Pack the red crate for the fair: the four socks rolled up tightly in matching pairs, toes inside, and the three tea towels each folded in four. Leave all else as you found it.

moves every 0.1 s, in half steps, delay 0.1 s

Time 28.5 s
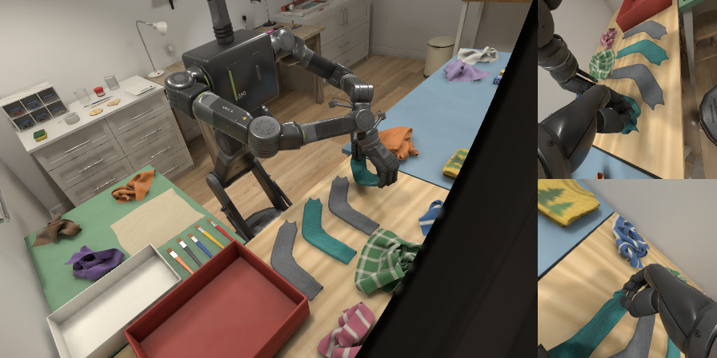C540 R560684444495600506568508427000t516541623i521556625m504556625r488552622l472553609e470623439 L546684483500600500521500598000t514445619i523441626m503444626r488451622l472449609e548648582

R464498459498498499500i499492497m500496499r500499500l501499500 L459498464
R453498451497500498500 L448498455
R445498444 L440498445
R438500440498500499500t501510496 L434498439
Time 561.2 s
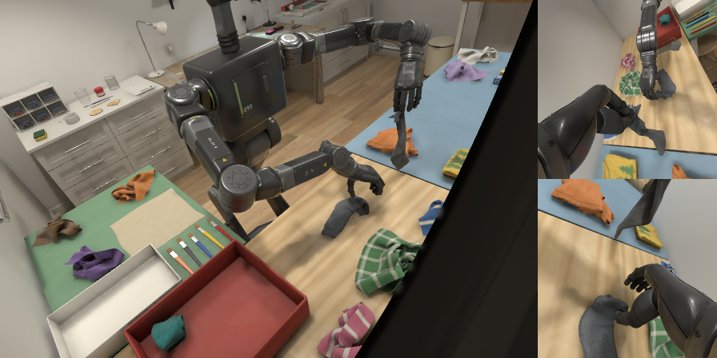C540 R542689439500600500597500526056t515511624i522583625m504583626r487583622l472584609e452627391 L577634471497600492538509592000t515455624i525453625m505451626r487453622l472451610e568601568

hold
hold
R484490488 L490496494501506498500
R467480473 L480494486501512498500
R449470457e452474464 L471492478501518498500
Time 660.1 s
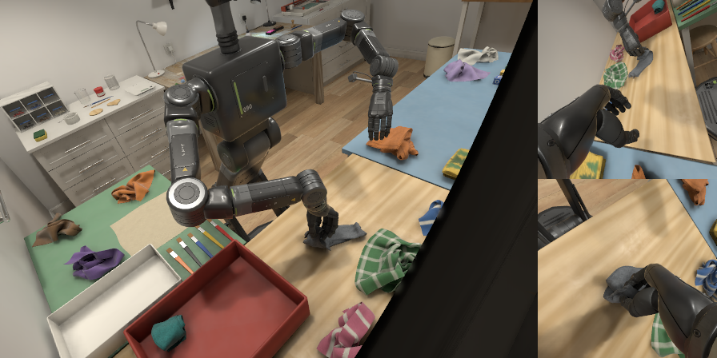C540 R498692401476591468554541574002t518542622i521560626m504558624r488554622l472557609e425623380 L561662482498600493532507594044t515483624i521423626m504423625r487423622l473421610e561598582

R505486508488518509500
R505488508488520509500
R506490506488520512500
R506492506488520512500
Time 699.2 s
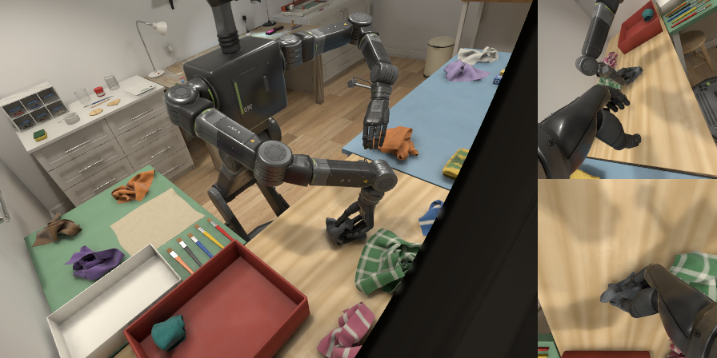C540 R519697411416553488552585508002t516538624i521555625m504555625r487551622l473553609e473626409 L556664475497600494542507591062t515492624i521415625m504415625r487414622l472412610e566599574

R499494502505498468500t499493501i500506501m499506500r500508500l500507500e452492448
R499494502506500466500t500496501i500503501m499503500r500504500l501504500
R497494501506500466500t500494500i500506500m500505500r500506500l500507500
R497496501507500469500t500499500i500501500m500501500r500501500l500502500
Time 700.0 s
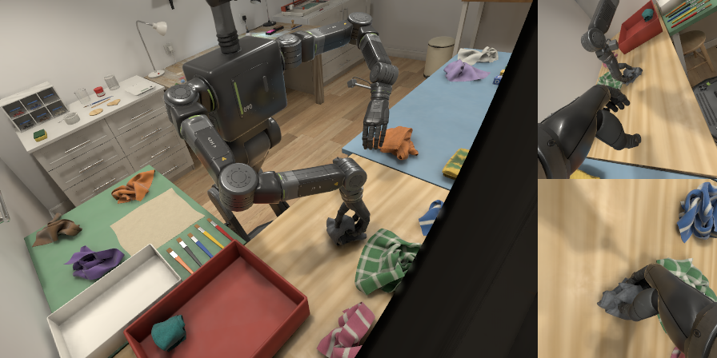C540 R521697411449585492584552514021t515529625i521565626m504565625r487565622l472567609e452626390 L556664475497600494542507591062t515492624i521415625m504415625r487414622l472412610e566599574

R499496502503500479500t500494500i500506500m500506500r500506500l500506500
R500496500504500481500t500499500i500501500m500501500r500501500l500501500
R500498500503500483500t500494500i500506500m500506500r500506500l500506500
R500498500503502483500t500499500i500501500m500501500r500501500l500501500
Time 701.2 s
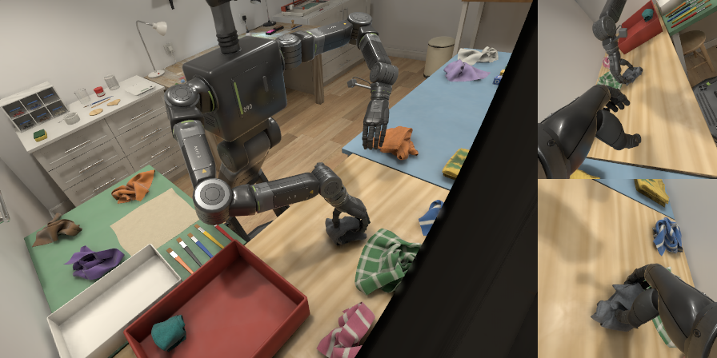C540 R523696412479598497597521515050t515514625i521579626m504580625r487580622l472582609e436630385 L556664475497600494542507591062t515492624i521415625m504415625r487414622l472412610e566599574

Ri500501500
R499498502499500497500t500497500i500503500m500502500r500502500l500503500
R502496501500500493500t500499500i500502500m500501500r500501500l500501500
R502494501500500493500t500495500i500505500m500505500r500505500l501503500
R500494500501500494500t500499500i500501500m500502500r500502500l500501500
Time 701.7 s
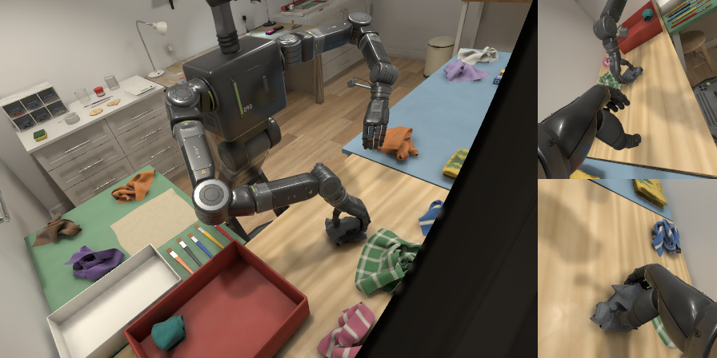C540 R524696412482598497597518515054t515512625i521581626m504581625r487582622l472584609e436631385 L556664475497600494542507591062t515492624i521415625m504415625r487414622l472412610e566599574

R500494500502500492500t500494500i500506500m500506500r500506500l500505500
R500496500502500492500t500498500i500501500m500501500r500502500l500502500
R500494500502500489500t500493500i500506500m500506500r500506500l500506499
R500492500502500485500t500498500i500502500m500502500r500502500l500502499e480500495
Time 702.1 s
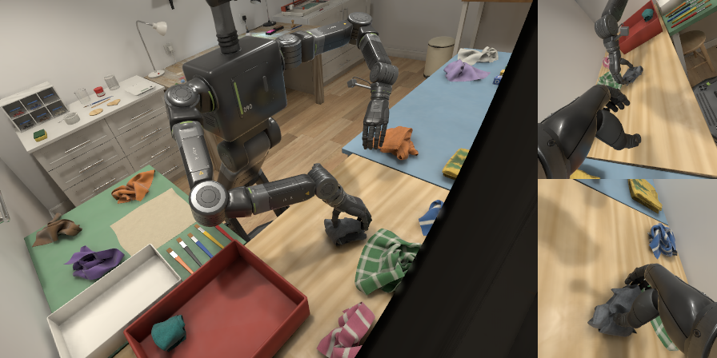C540 R525696412487599498598513516063t515508625i521586626m504586625r487586622l472588609e434631385 L556664475497600494542507591062t515492624i521415625m504415625r487414622l472412610e566599574

R500492500503500483500t500493500i500507500m500507500r500506500l500506498
R499492502502500485500
R497494501502500489500
hold
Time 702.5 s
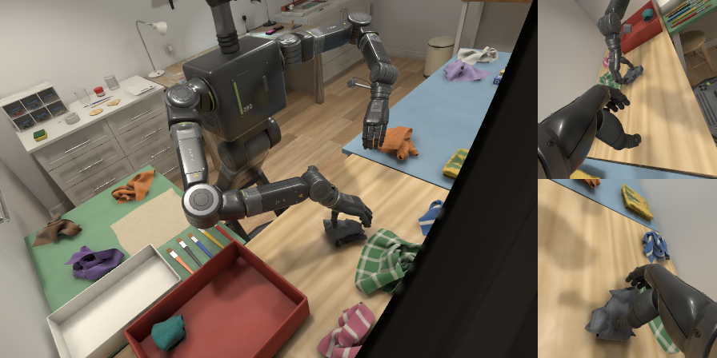C540 R525694412498600500599502516076t515501625i521592626m504592625r487592622l472594607e429632384 L556664475497600494542507591062t515492624i521415625m504415625r487414622l472412610e566599574

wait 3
R498500499
hold
R497500498
hold
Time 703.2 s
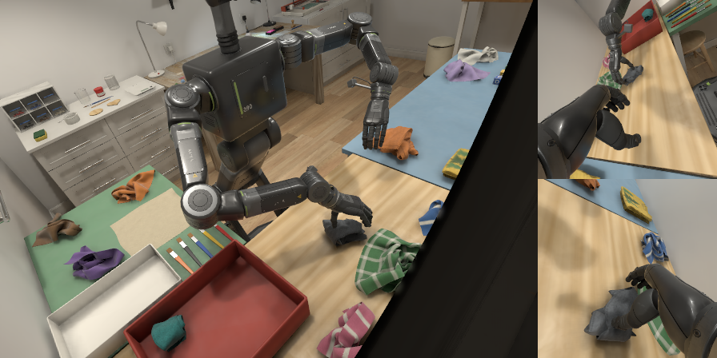C540 R526694412499600500599501516077t515500625i521593626m504593625r487593622l472595607e428632384 L556664475497600494542507591062t515492624i521415625m504415625r487414622l472412610e566599574

hold
hold
R498498496499500506500t500499500i500501500m500501500r500502500l500501499
R498498492498500511500t500496500i500504500m500504500r500505500l500503498
R497496493498500511500t500495500i500505500m500505500r500505500l500504498
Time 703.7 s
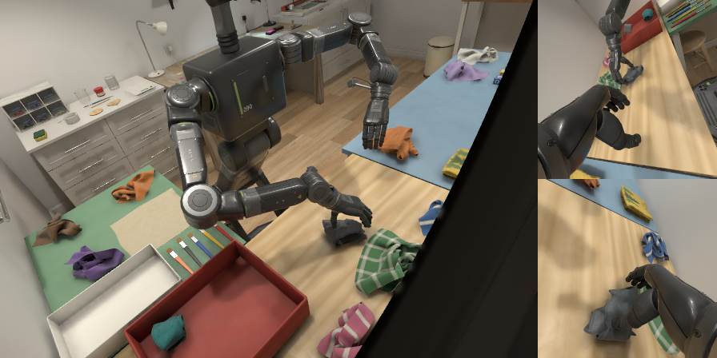C540 R525695412497600500599503516078t515500625i521593626m504593625r487593622l472594607e429632384 L556664475497600494542507591062t515492624i521415625m504415625r487414622l472412610e566599574

R495498497498500511500t500497500
R493498500498500511500t500496500i500504500m500505500r500504500l500504499
R491498499498500511500t500497500i500503500r500504500l500503499
R489500498t500495499i500504499m500505500r500505500l500503498
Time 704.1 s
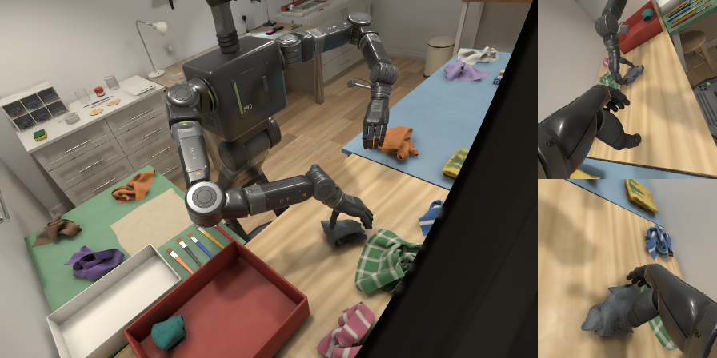C540 R524694411489599498598511516088t515495625i521599626m504598625r487598622l472599605e432630384 L556664475497600494542507591062t515492624i521415625m504415625r487414622l472412610e566599574

R487504499i500503499r500504500l500502499
R485506498501500498500t500496499i500504499m500504500r500504500l500503498
R485508498500500496500l500502499
R483508497502500489500
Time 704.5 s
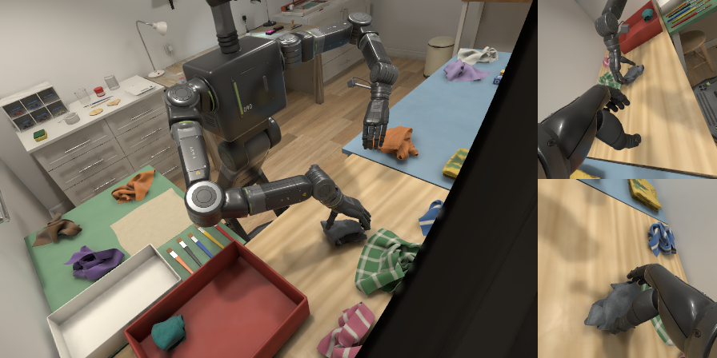C540 R522695410487599498598514516096t515490624i521604625m504603626r487604622l472603603e431630384 L556664475497600494542507591062t515492624i521415625m504415625r487414622l472412610e566599574

R483506497502500485500t500502501i499497501m500498500r500498500l499500500
R483506497503500483500t500504501i499495501m500499500r500493500l500497502
R485506498503500483500t500501501i500497501m500499500r500499500l500498501
R486506501502500485500t500503501i500499500r500496500l500499501
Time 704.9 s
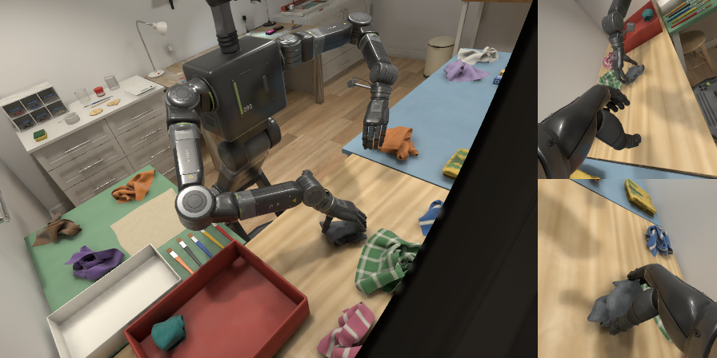C540 R519697410496600499599504516096t515490624i521602625m504604626r487603622l472600604e424632383 L556664475497600494542507591062t515492624i521415625m504415625r487414622l472412610e566599574

R487504499500500488500t500506502i500499501m500499500r500497500l500499501
R487504499501500491500t500510502i500496501m500497500
R488502497502500492500
R489502498502500492500
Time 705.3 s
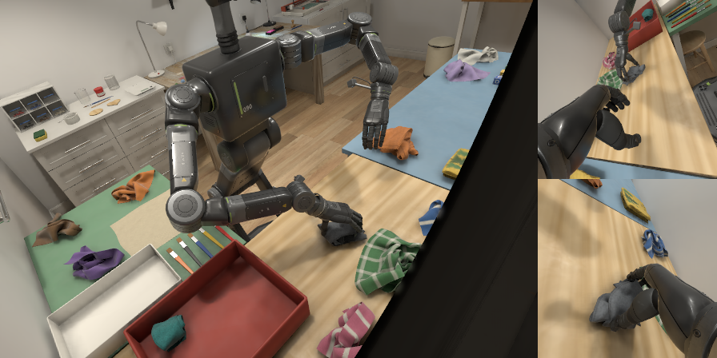C540 R517698410505600500599495516090t515497625i521600626m504603626r487598622l472598606e418634384 L556664475497600494542507591062t515492624i521415625m504415625r487414622l472412610e566599574

R492502498501500494500t500502500r500499500
R494502499i500502499l500499500
R494500499t500501500m500499500
R493500500t500501500r500499500
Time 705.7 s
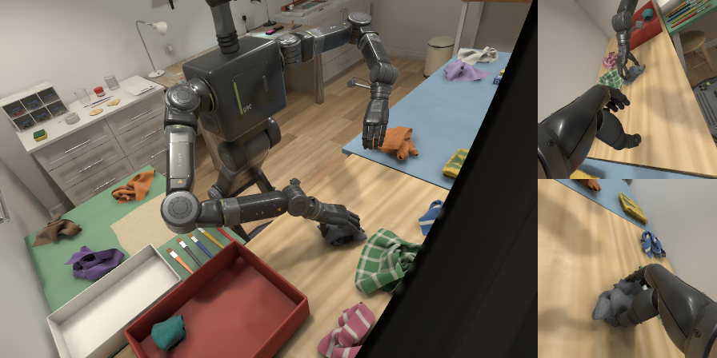C540 R516699409509600501598491516081t515502626i521594628m504601626r487598622l472598606e414635384 L556664475497600494542507591062t515492624i521415625m504415625r487414622l472412610e566599574

R491500499
Rt500501500i500504499
R494500499m500499500l500500501
R494500499
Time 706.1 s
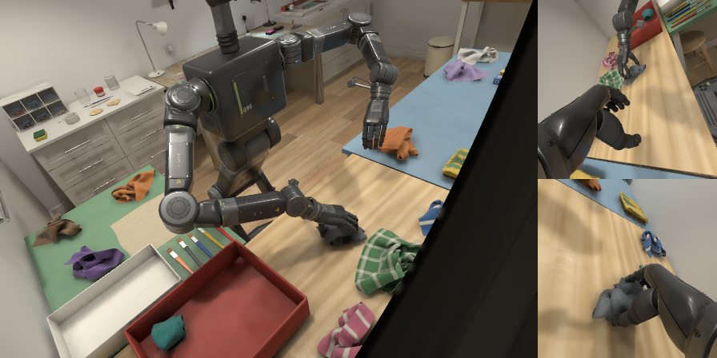C540 R515699409509600501598491516078t515503626i521592628m504600626r487597622l472597606e413635384 L556664475497600494542507591062t515492624i521415625m504415625r487414622l472412610e566599574

R492500498r500499500
R494500499499500502500t500501500i500503499
R496500500500500504500
R496500500499500506500
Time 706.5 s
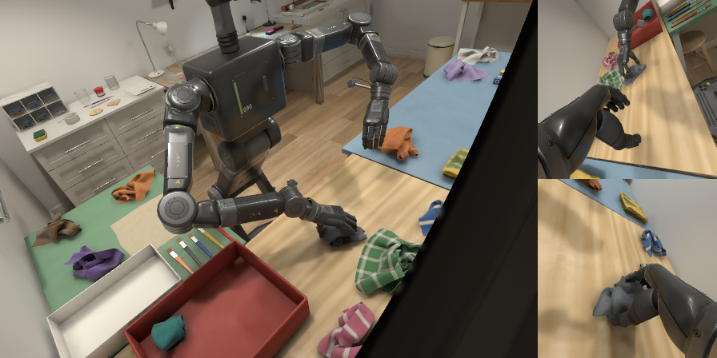C540 R514700409508600501598492515078t515503626i520592628m504599625r487596622l472597606e412635384 L556664475497600494542507591062t515492624i521415625m504415625r487414622l472412610e566599574

R496502500499500509500
R496502500499500509500
R496500500498500508500
R497500498499500506500
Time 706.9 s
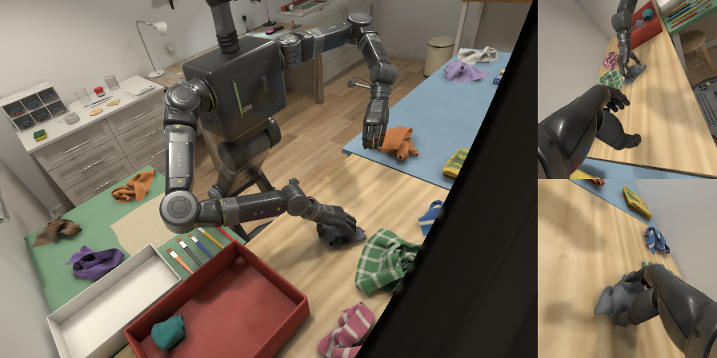C540 R513700409503600501599497516076t515504626i520591628m504599625r487596622l472597606e414634384 L556664475497600494542507591062t515492624i521415625m504415625r487414622l472412610e566599574

hold
R498498499
hold
hold
hold
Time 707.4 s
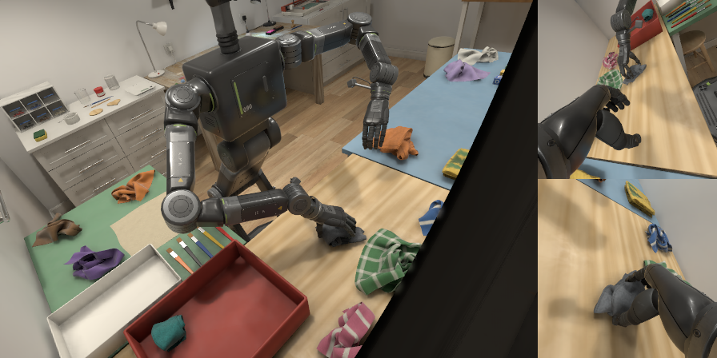C540 R512700409500600500599500516076t515504626i520591628m504599625r487596622l472597606e415634383 L556664475497600494542507591062t515492624i521415625m504415625r487414622l472412610e566599574

R496500500501500494500t500505500i500502499m500498500
R491500499503500488500t500508500i500500499m500497500
R491498499502500489500i500500499r500499500l500499500
Rt500506500i500500499m500497500r500498500l500498501
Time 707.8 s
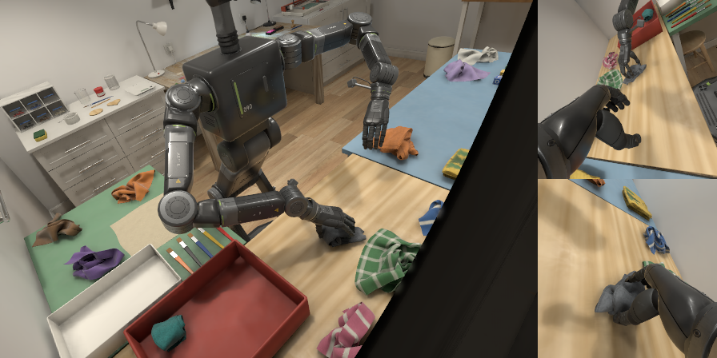C540 R512700409505600501599495516069t515509626i520588628m504597625r487596622l472597606e413634384 L556664475497600494542507591062t515492624i521415625m504415625r487414622l472412610e566599574

Rt500504500i500501498m500497500r500497500l500498501
R500500500
Rt500503499i501500498m500498500r500498500l500498501
Rt500504499i500499499m500497500r500497500l500497501
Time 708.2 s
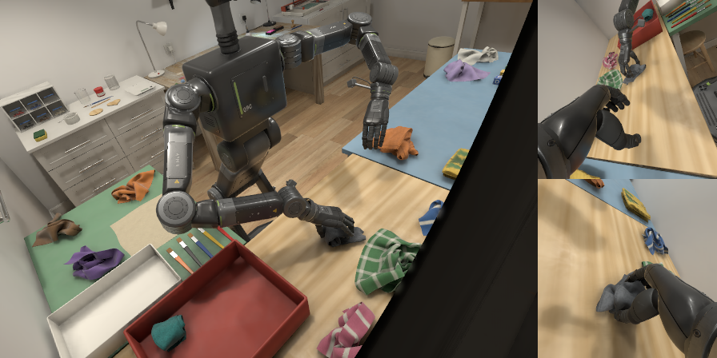C540 R512700409506600501599494516062t515514626i520587627m504594625r487593622l472595607e412634384 L556664475497600494542507591062t515492624i521415625m504415625r487414622l472412610e566599574

Rt500505499i500497499m500495500r500495500l500496502
Rt500508498i500493499m500492500r500492500l500493501
Rt500509498i500491499m500490500r500491500l500491501
Rt501510498i500490499m500490499r500490500l500490500
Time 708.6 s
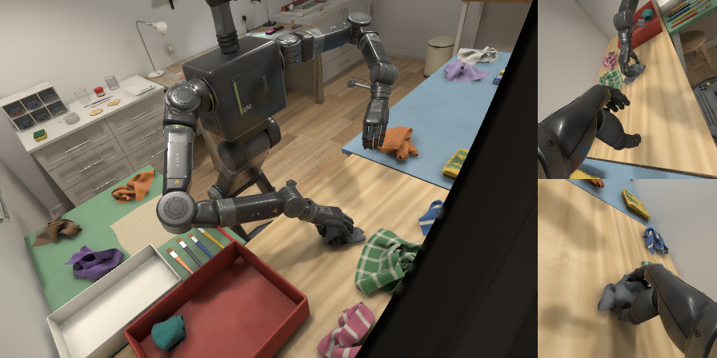C540 R512700409506600501599494516050t515520624i521582626m504588625r487587622l473587610e412634384 L556664475497600494542507591062t515492624i521415625m504415625r487414622l472412610e566599574

R498498499t500508498i500491499m500490499r500490500l500491499
Rt500504499m500492499r500490500l500493499
Rt499500500r500492500l500494500
Rt500498501m500497500r500494500l500495500
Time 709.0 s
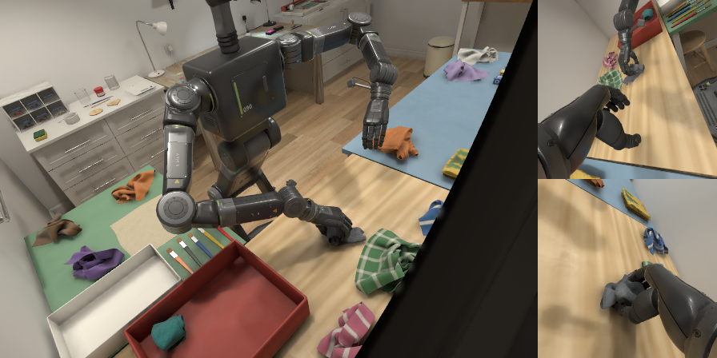C540 R512700409506600501599494516031t516528623i521572625m504577625r487575622l473576609e412634384 L556664475497600494542507591062t515492624i521415625m504415625r487414622l472412610e566599574

Rt500497501r500496500l500496500
Rt500497501m500498501l500497500
Rr500498500l500498500
hold
Ri500499500m500499500r500498500l500498500
R500498500t500501500l500499500
R503496499499500497500t500499500r500501500l500501500
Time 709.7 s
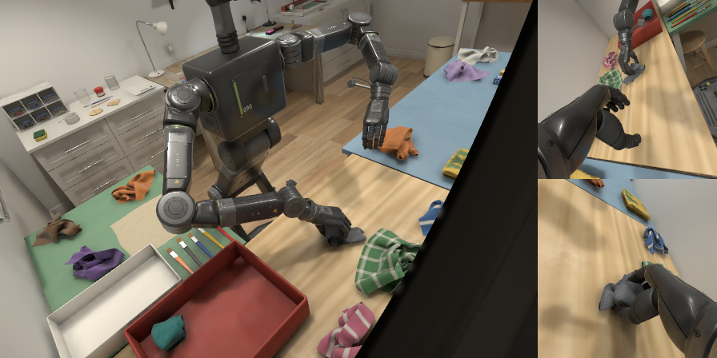C540 R512700409506600501599494516033t515524624i521571625m504574625r487569622l472570609e412634384 L556664475497600494542507591062t515492624i521415625m504415625r487414622l472412610e566599574

R506496501500500496500t500495501i500503501m500502500r500506500l500506500
R503498502500500496500t500493501i500505501m500503500r500509500l500509500
R502496501501500494500t500494500
R500494500503500488500
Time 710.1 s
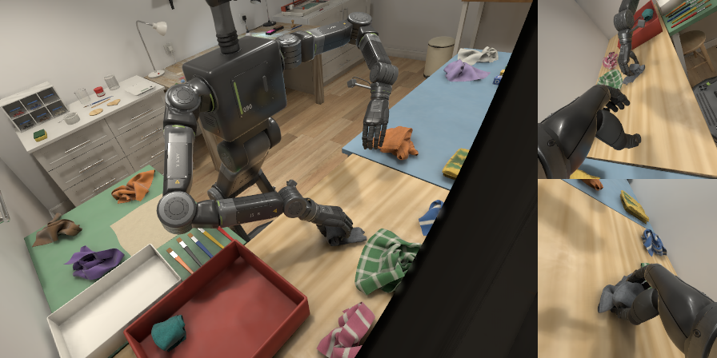C540 R513700409509600501598491516041t515519625i521575626m504576625r487575622l472577609e412635384 L556664475497600494542507591062t515492624i521415625m504415625r487414622l472412610e566599574

R497494498504500481500i500501500
R494494499504500477500t500497500i500503500m500503500r500502500l500503500
R494494499504500474500
R494494499504500474500m500502500
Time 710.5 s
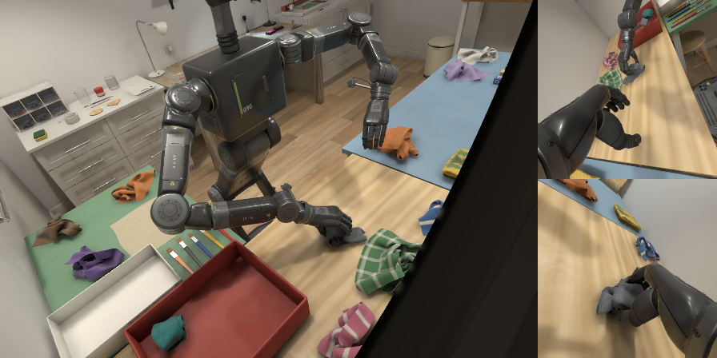C540 R513699409522597504596477515047t515516624i521577626m504578625r487578622l472580609e407636385 L556664475497600494542507591062t515492624i521415625m504415625r487414622l472412610e566599574

R494494499503500476500
R493494500503500476500
R493494500504500474500
R491496499504500474500
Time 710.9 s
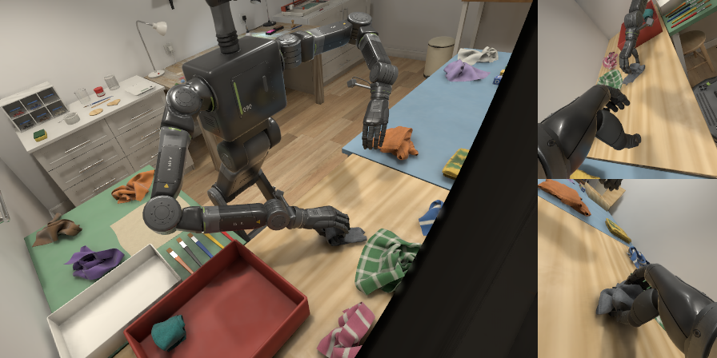C540 R513697409540592506590460514049t515514625i521579626m504579625r487579622l472582609e400639388 L556664475497600494542507591062t515492624i521415625m504415625r487414622l472412610e566599574

R490496497503500479500
R494498499503500488500
hold
hold
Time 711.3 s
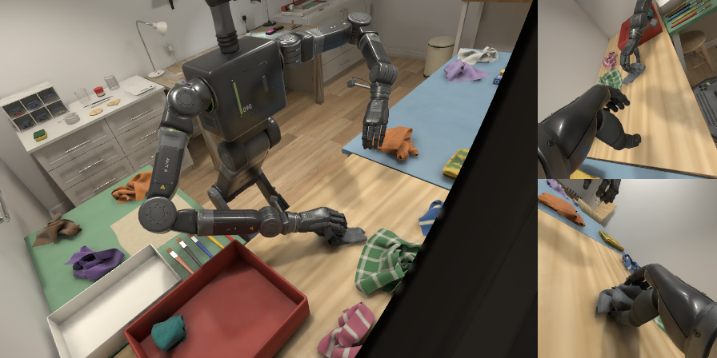C540 R512697409551586508585449514049t515514625i521579626m504579625r487579622l472582609e395641390 L556664475497600494542507591062t515492624i521415625m504415625r487414622l472412610e566599574

R500498500
hold
R500498500
R502498501
hold
R500498500
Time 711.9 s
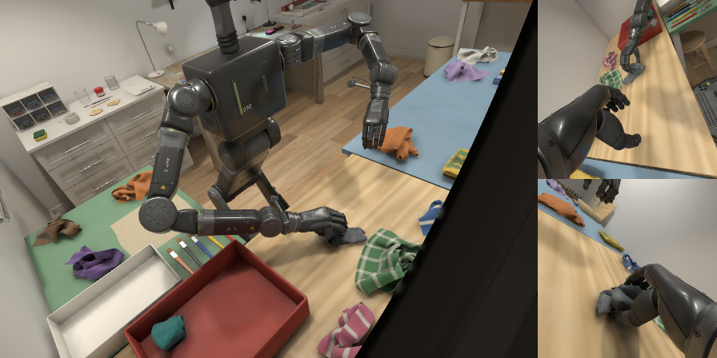C540 R512697409551586508585449514049t515514625i521579626m504579625r487579622l472582609e396641390 L556664475497600494542507591062t515492624i521415625m504415625r487414622l472412610e566599574

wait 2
R498494499501500498500t500499500i500501500m500501500r500502500l500501500
R497488501500500496500t500498500i500503500m500502500r500503500l500503500
R497486501500500496500
R496490500500500496500t500501500i500500499m500499500r500500499l500499500
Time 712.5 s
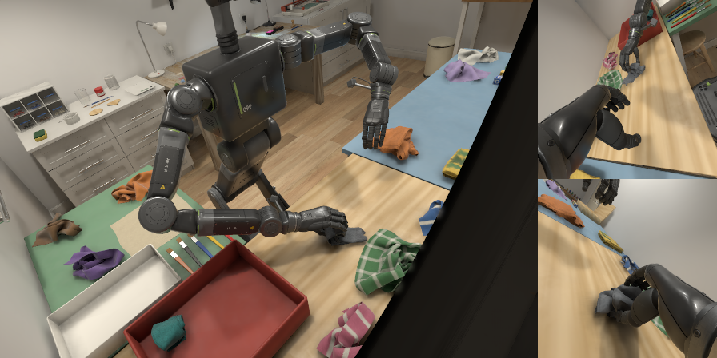C540 R512696409552585508584447513051t515514625i521580626m504580625r487580622l472583609e395641390 L556664475497600494542507591062t515492624i521415625m504415625r487414622l472412610e566599574

R492492498500500496500t500501500i500499500m500499500
R489496498t500503500i500498500m500497500r500497500
R491498499501500498500t500504500i500498500m500499500r500494500l500494500
R493502500502500501500t500510499i500495500m500497500
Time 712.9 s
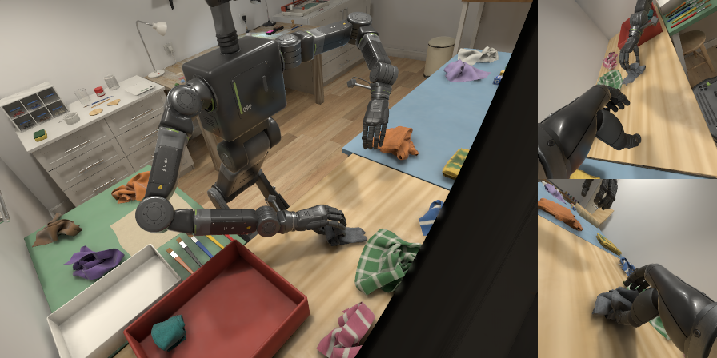C540 R511694409554584508583445513051t515514625i521580626m504579626r487580621l472582609e393640390 L556664475497600494542507591062t515492624i521415625m504415625r487414622l472412610e566599574

R496506500499500506500t501516497i500492499m500496499r500495500l500495500
R498508499497500512500t501513498i500493499m500495499r500496500l500496500
R498508499498500515500t500506499i500495499m500495499r500495500l500495500
R498508499498500515500m500497500r500496500
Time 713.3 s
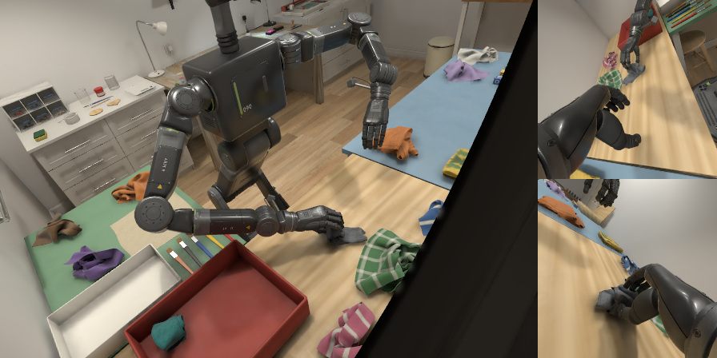C540 R510695409551586508585449514031t516528623i521572625m504575625r487574621l472576609e393640390 L556664475497600494542507591062t515492624i521415625m504415625r487414622l472412610e566599574

R500510500498500515500t499496501i500500501m500499500r500499500l500499500
R502510501497500517500t499492502i500503501m500502501r500503500l500504500
R501508498498500520500t500490502i500505501m500503501r500506500l500506500
R501506498498500520500t500492501
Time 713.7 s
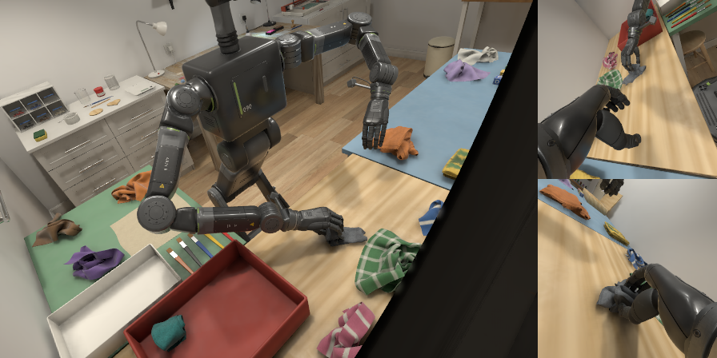C540 R510698409540591506590460514031t515526624i521572625m504573625r487571621l472573609e396639388 L556664475497600494542507591062t515492624i521415625m504415625r487414622l472412610e566599574

R500504500496500514500
hold
R498500499500500500500
hold
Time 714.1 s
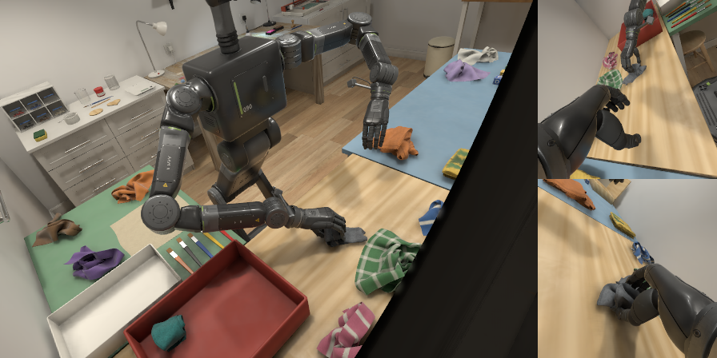C540 R510699409531595504594469515042t515518625i521575626m504575626r487576621l472578609e400638387 L556664475497600494542507591062t515492624i521415625m504415625r487414622l472412610e566599574

hold
hold
hold
R500496500499500509500
R502492501499500518500e525482485
